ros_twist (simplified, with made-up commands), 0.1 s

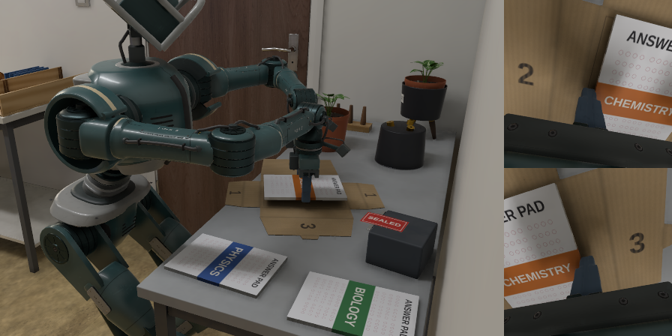R 421 119 38, 1 -2 -100, 36 -93 2, 0. L 358 271 35, 1 0 -100, 37 -93 0, 0. Base. Camera 729 -953 569, -36 85 -38, 92 39 1

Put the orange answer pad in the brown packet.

right_twist: {linear: {x: -0.009, y: 0.009, z: -0.003}, angular: {x: 0.00, y: 0.00, z: 0.00}}
right_gripper: {position: 0.000}
left_twist: {linear: {x: 0.001, y: 0.012, z: 0.001}, angular: {x: 0.02, y: 0.04, z: 0.04}}
left_gripper: {position: 0.000}
cmd_vel: {linear: {x: 0.000, y: 0.000}, angular: {z: 0.00}}
